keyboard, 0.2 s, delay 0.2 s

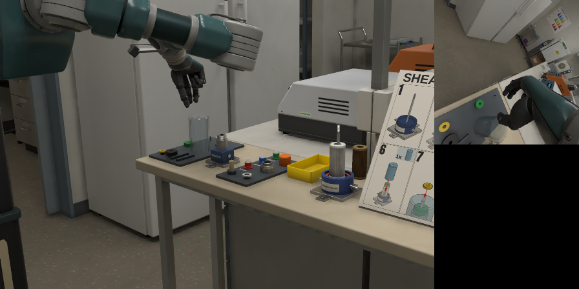R -89 319 1576, 19 98 -5, 26 0 96, 40, tips 14 20 124, 24 74 125, 7 74 125, -10 40 66, -22 39 59. Base. Camera 462, -1 27 96, 100 4 0

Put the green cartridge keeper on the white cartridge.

> f24
